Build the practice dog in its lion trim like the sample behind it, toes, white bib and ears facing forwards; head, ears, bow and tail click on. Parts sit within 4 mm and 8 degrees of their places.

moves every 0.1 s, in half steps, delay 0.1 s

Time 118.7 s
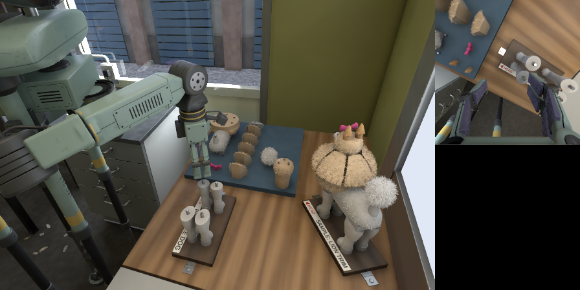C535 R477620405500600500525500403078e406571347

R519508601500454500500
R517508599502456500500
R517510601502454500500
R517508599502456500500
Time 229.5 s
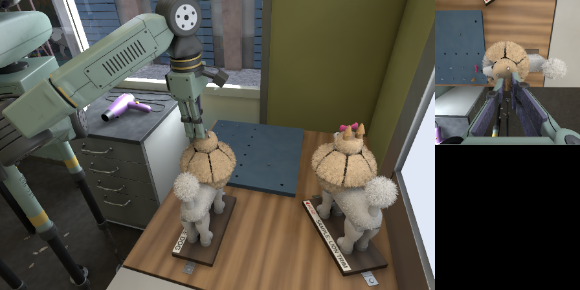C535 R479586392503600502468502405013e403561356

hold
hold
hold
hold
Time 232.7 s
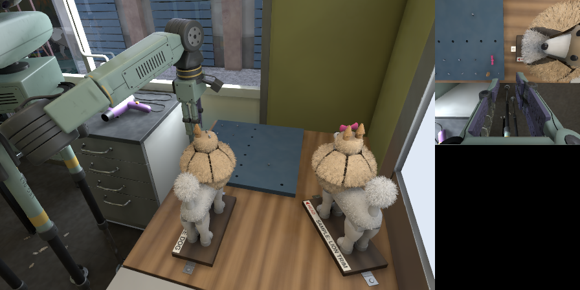C535 R476604423501600501468501405032e413564360

R493586560e544546505
R493588562500498500500e545538511
R491586561
R491586561
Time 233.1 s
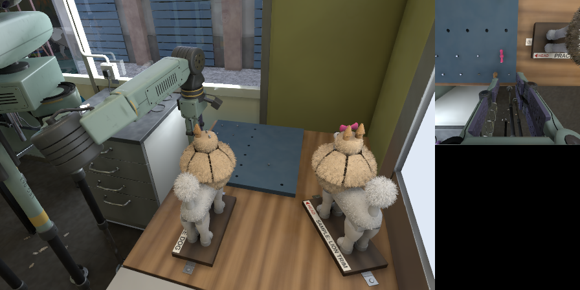C535 R474623436500600500469500405032e422571361

R492578553500500500500
R494560536
R496544520
R499524508
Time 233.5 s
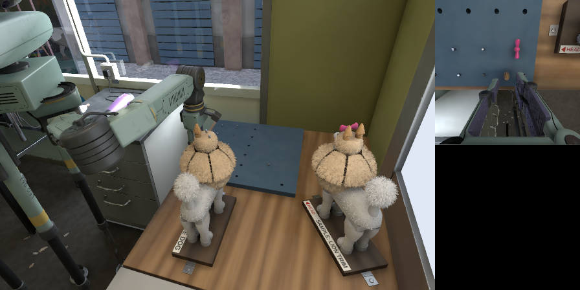C535 R472638446500600499469499405032e431576366

hold
hold
hold
R500518498
R500536498
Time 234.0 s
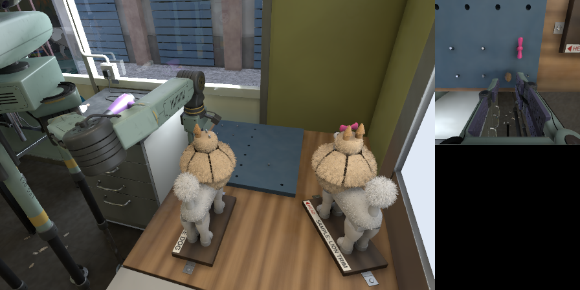C535 R472640447500600500469500405032e431577366

R500542498
R500538500
R498522500
hold
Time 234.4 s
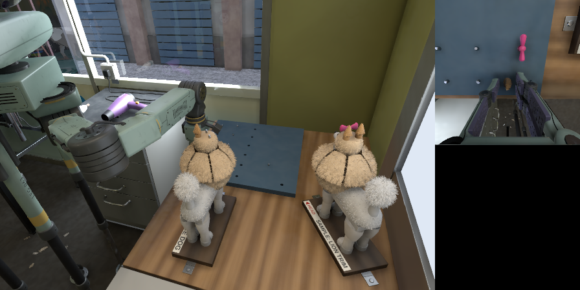C535 R472649446500600500469500405032e432581366

R500500500502500500500
R500500500502500500479
hold
hold
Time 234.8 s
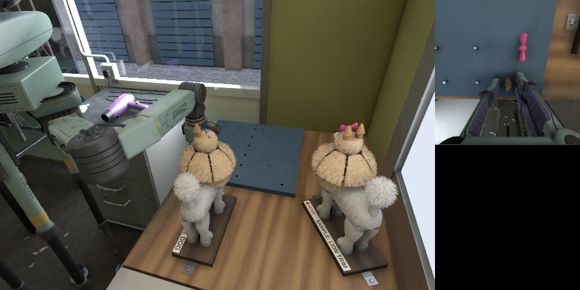C535 R472649446500600501469501405029e432582365

hold
hold
hold
hold
R500500500500500500496
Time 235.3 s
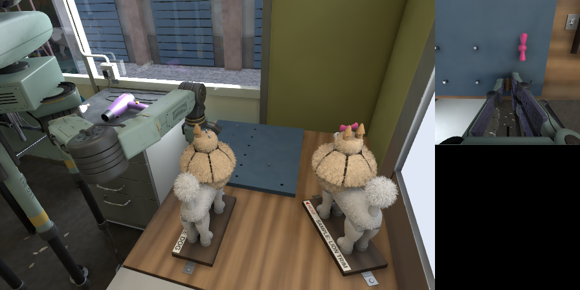C535 R472649446500600501469501405014e432582365

hold
hold
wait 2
R500478500
R502454496
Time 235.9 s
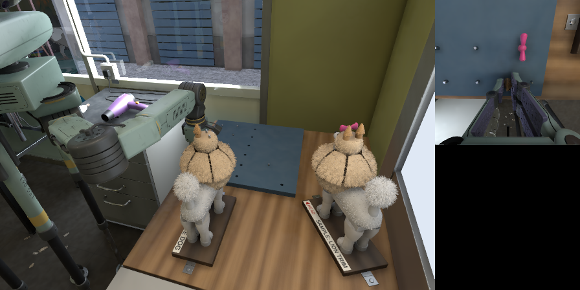C535 R472649446500600501469501405014e432582365

R506430485
R508414469e473470489
R511406455e467470486
R514406445e463470486
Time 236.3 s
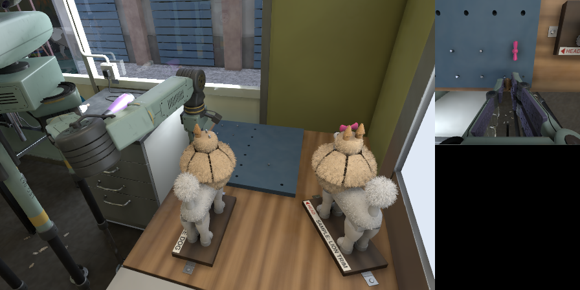C535 R473635443500600501469501405014e428576364

R515408441e465470488
R515408439e467470490
R515410439498500500500e472470495
R517412440
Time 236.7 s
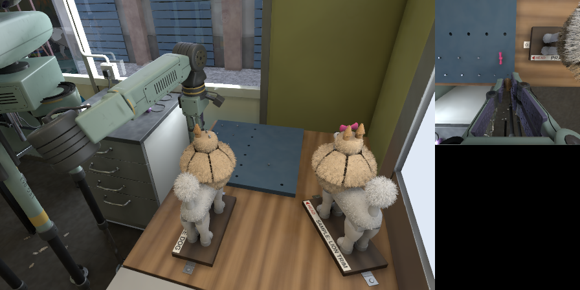C535 R476615431500600501469501405014e420569361

R517410440
R515412439
R515416435
R518420430
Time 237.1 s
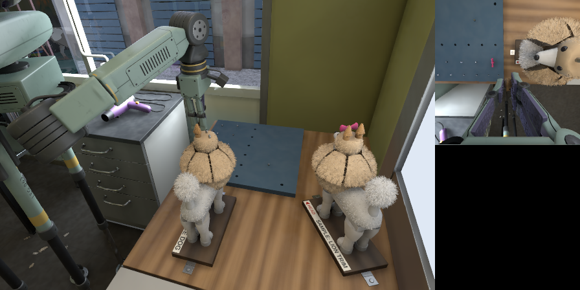C535 R479595417500600501469501405014e415563361

R521424424498502502500
R521432422
R518452432
R515474441e487482505
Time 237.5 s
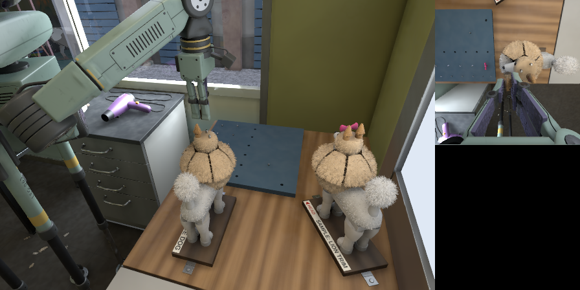C535 R483578402499600501468500405014e413558363

R514498449e488490501
R511514461
R507530475
R503536488
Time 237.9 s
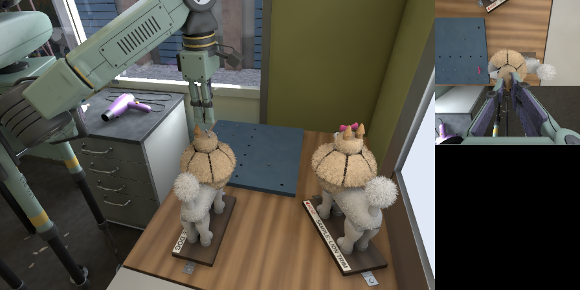C535 R486576391500600500468500405014e411556363

R500526498
hold
hold
hold
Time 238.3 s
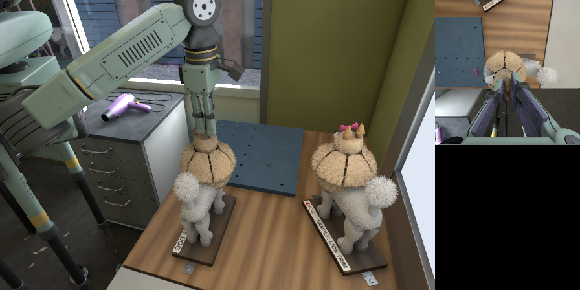C535 R486582389500600500468500405014e410559361

R502502498
R502506498
R500508498500500498500
R500510500
R500510500
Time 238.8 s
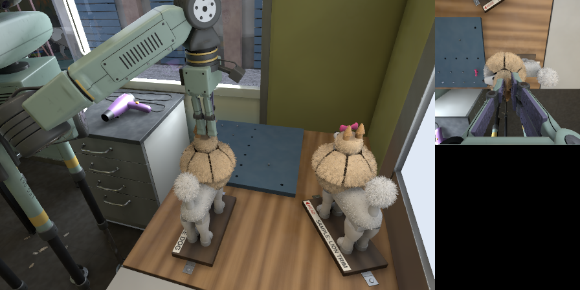C535 R487583389500600500468500405014e410560360

R500510500
hold
R500504500
hold
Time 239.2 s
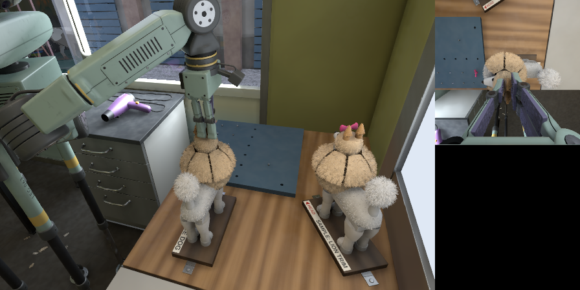C535 R487584389501600500468500405014e409561359

hold
hold
R500500498500500500490
hold
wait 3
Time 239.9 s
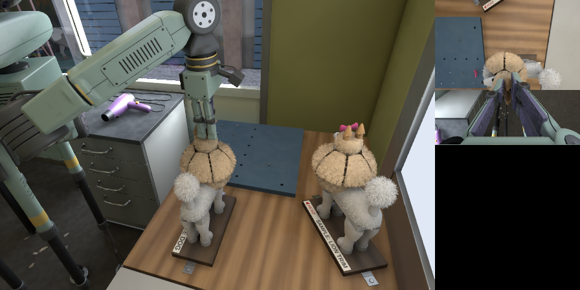C535 R487585389501600500468500405014e409561359

hold
hold
hold
R500504500
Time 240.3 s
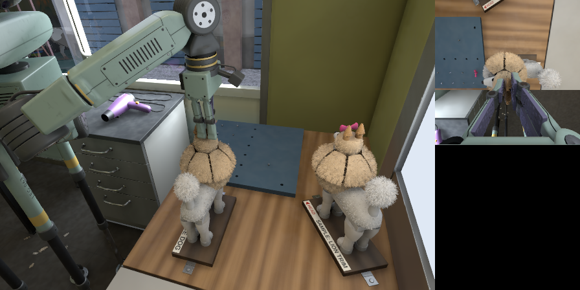C535 R487585389501600500468500405013e409561359

R500510500
R500514500
R500520500
R500522498
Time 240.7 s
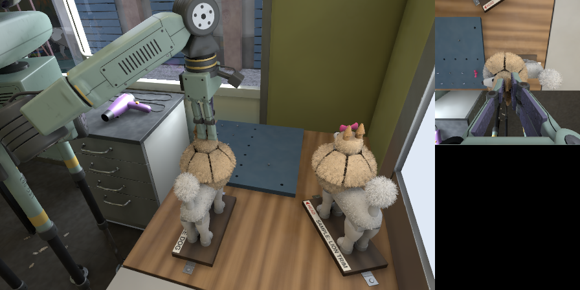C535 R487585389501600500468501405013e409561359

hold
hold
R502510498
R502502498498500504510
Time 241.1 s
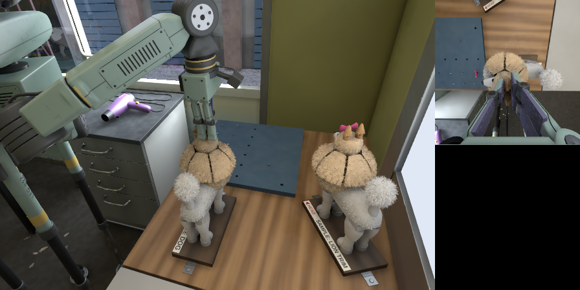C535 R487586389502600501468501405013e409562359

R500500500498500502509
R500498500
hold
hold
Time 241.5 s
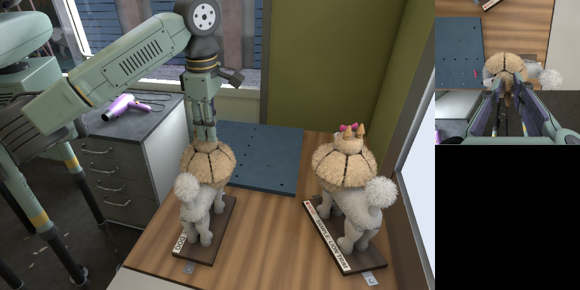C535 R487585389501600500468500405022e409561359

hold
R500480500
R500460502
R499446506500494500500
R498446514500486500536e509468523
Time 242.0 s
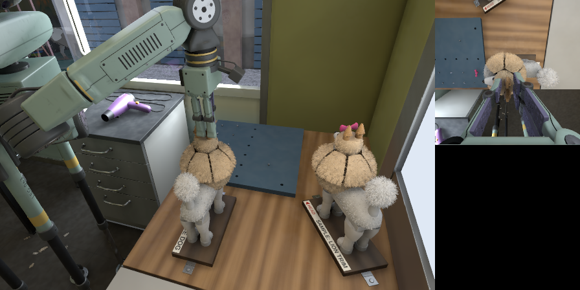C535 R487581389501600500468500405022e410559361

R499466528500470500500e510476519
R499490542500456502500e513492514
R500506552500446502500e519504508
R500514556500440500500e522512504
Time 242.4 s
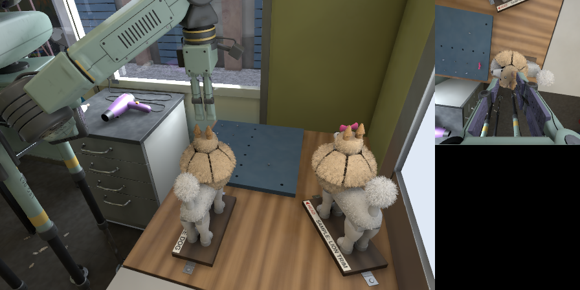C535 R487574395500600500489500401037e412554365

R499528558500438500500
R499542558500438500500
R499552558500438500500
R497560558500438500500e520526498
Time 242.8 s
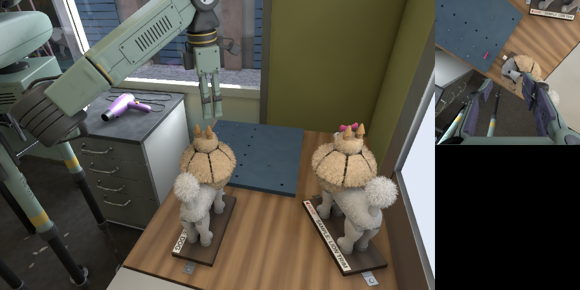C535 R487579407500600500534499406058e418559365

R498570552500444500500e512518497
R499582548500448500500e517532494
R499592544502454500500e523548493
R499596540502458502500e521550492
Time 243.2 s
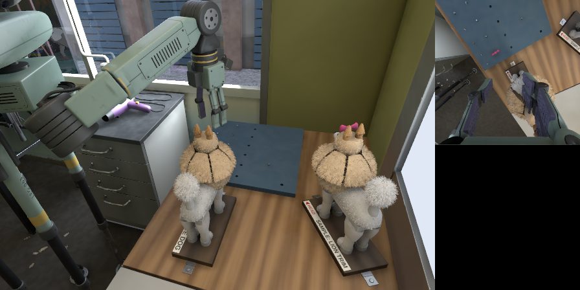C535 R486595419500600499571499430058e422565364

R500594538500460500500e512526497
R500592538500460500500e512522499
R498594538502458500500e520538500
R500594536502460500500
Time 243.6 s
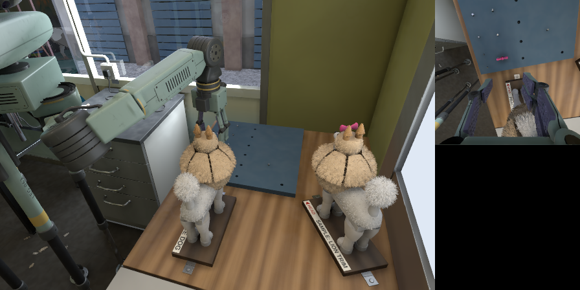C535 R486616428500600499590500456058e426572364

R500592536500462500500
R500584534500464500500
R499564524500474498500
R499544510500488498500
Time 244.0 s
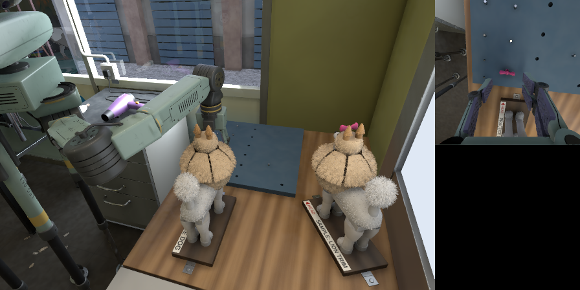C535 R486636436500600499599500484058e432583365

R500522504502496500500
R500508502
R500500500500500500500
hold
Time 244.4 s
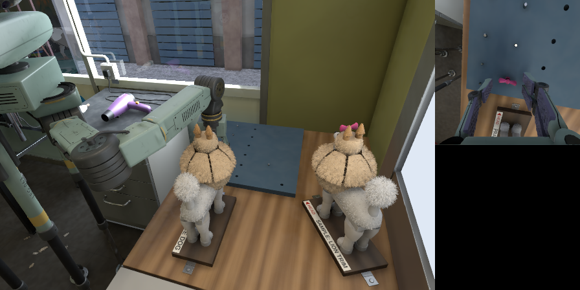C535 R486642437500600500599500489058e433586365

hold
hold
R502516498
R502532498
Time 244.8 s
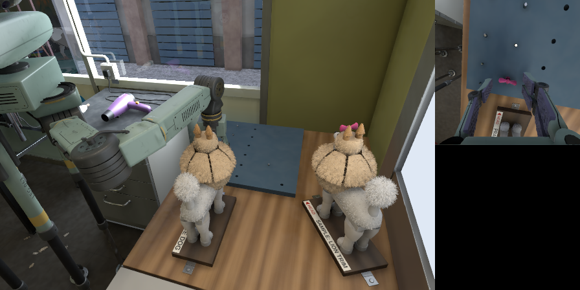C535 R486642437500600500599500489058e433586365

R500538498
R500534500
R500520500
R500506500
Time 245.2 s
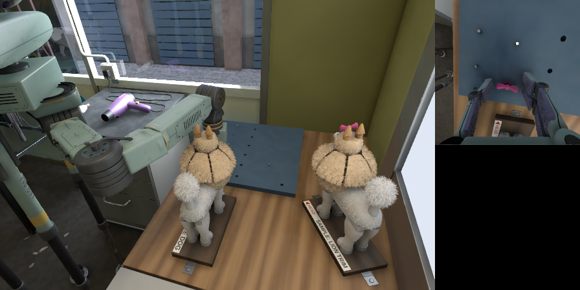C535 R486650437500600500599500489058e433589364

hold
R500500500502500500479
hold
hold
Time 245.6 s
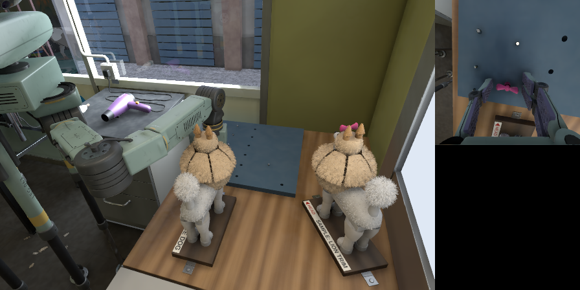C535 R486650437500600500599500489055e433590364

hold
hold
hold
hold
R500500500500500500497
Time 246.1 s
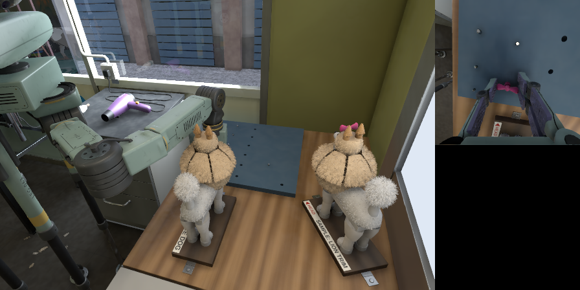C535 R486650437500600500599500489039e433590364

hold
hold
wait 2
R500480500
R500458496
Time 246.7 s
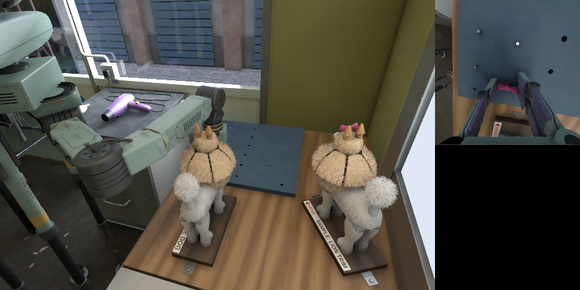C535 R486649437500600500599500489039e433590364

R499432488
R499416476
R500408464
R499408456498500500500
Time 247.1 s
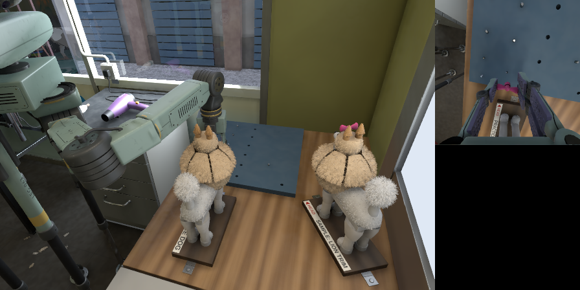C535 R486634433500600501599500489039e430584363

R500410452
R498410451
R498408449
R500408450
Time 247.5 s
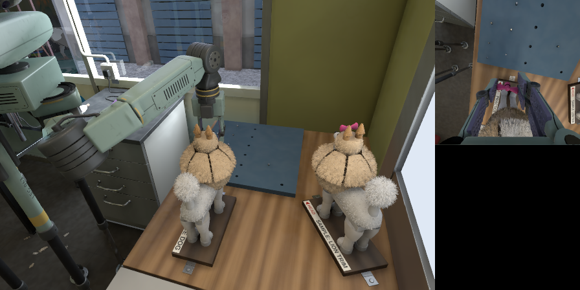C535 R486613423501600500599499489039e424575361

R500412450
R500414450
R499414441500502500500
R499422436e471462503
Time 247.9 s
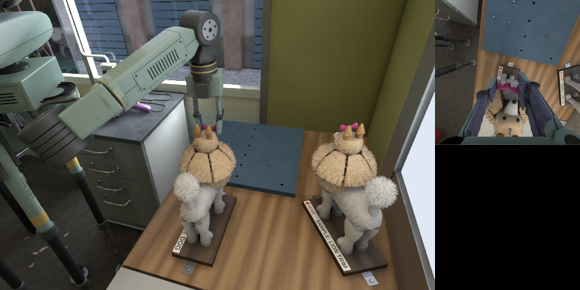C535 R485594411500600500599500489039e418567361

R499438437e467456504
R498452443e473466503
R499480460
R501500476498500500500
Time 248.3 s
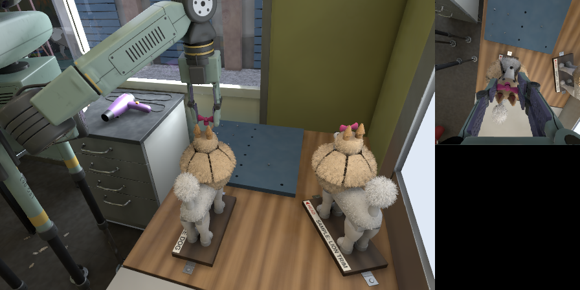C535 R485581399501600501599499489039e412559362

R501506490
hold
hold
hold
R500502500498500500500
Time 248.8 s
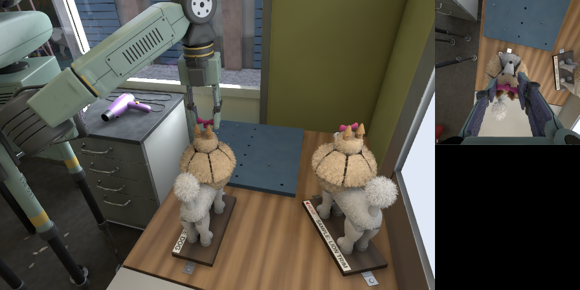C535 R485582397501600500599499489039e411559361

R500504500498498502500
R500504500498498502500
R500506500
R500508500
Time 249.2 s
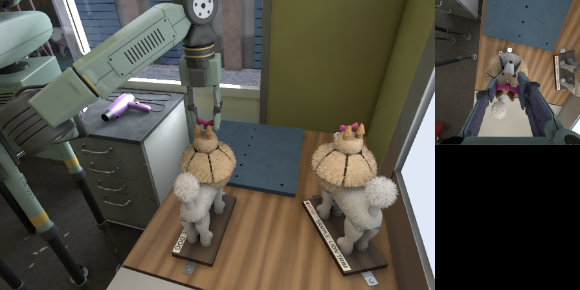C535 R485583397500600498599500490039e412559361

R500510500
R500510500
R500510500
hold
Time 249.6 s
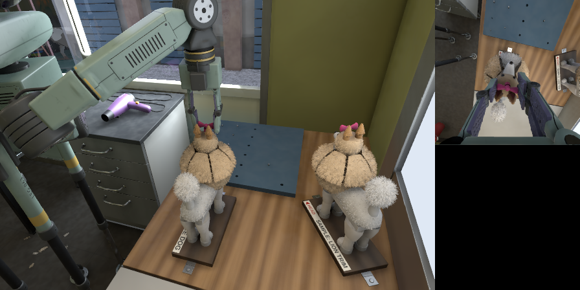C535 R485585397500600498599500490039e411560360

hold
hold
R500500500500498500490
hold
hold
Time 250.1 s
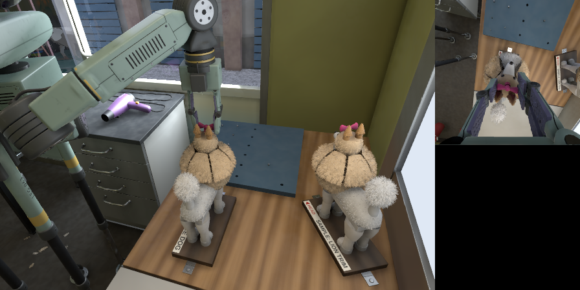C535 R485585396500600498600500490039e411561360

hold
hold
hold
R500504500
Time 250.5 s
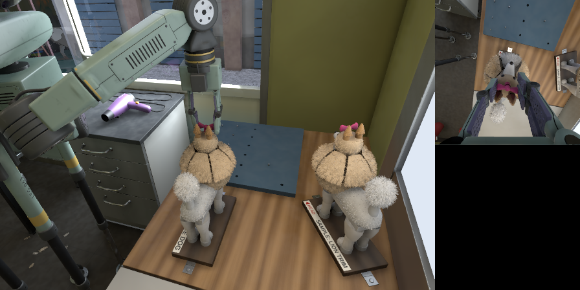C535 R485585397500600498600500490038e411561360

R500510500
R500514500
R500520500
R500524500
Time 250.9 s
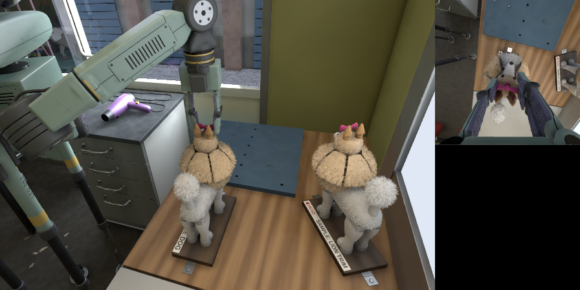C535 R485586397500600498600499490038e411561360

hold
hold
R500512498
R500502498500500502510
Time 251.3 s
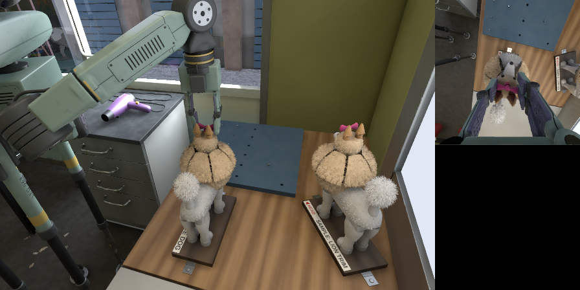C535 R485586397501600498600499491038e411561360

R500500498
hold
hold
hold
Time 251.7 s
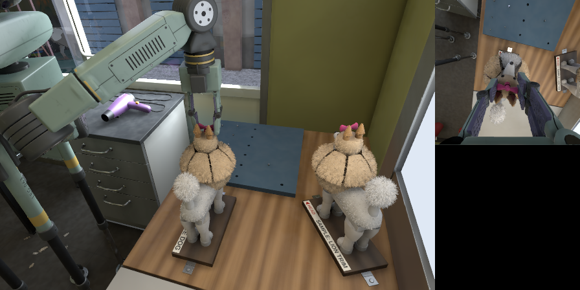C535 R485586397500600498600500491038e411561360

hold
hold
hold
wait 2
R500480500
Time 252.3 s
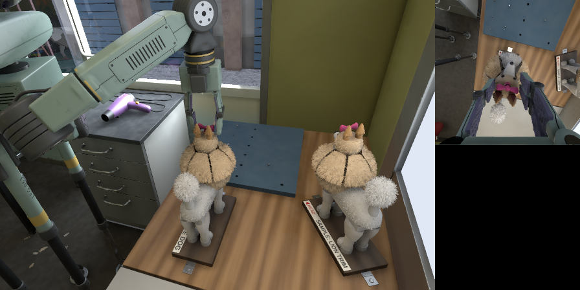C535 R485586397500600498600500491048e411561360

R500460500
R500446502
R502444504e501462524
R506456517e505464527
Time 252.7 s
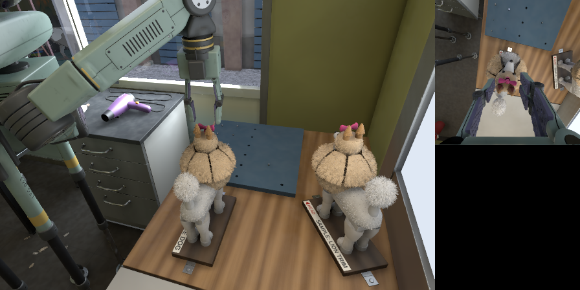C535 R485577397500600498600500490048e412557362

R510476533e515478524
R518490556e529484529
R525498577
R530500592
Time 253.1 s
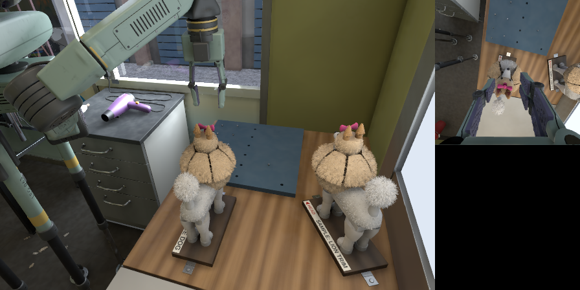C535 R488572406500600498600500490048e416551368

R531502596
R529500594
R526500588
R521500567
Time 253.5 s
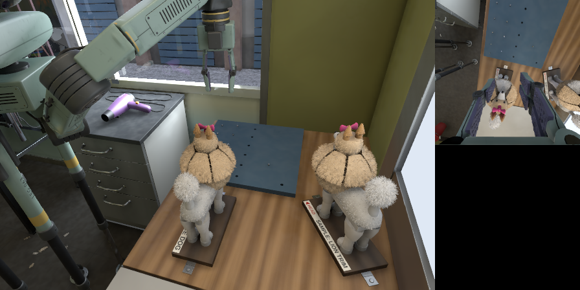C535 R495572426499600497600500490048e427549379

R515500544
R507500523
hold
hold
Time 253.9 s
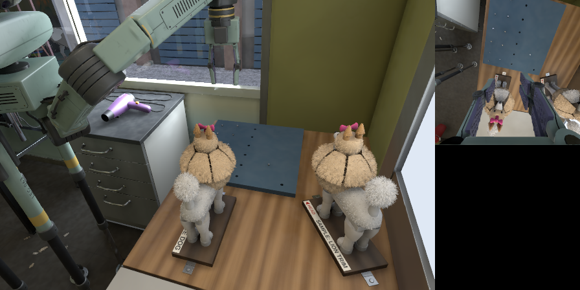C535 R497572435500600497600500491048e432548386

hold
hold
hold
hold
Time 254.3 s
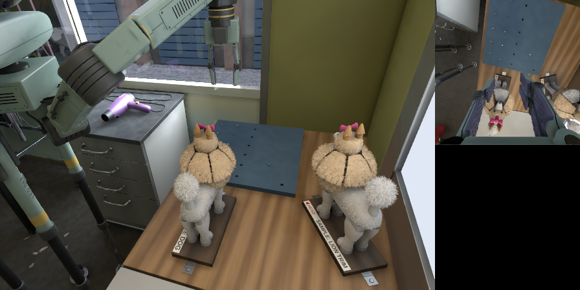C535 R497572435500600498600500491048e432548386

hold
hold
hold
hold
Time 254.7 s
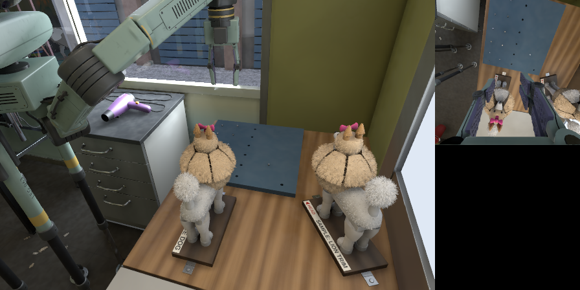C535 R497572435500600498600500491048e432548386

hold
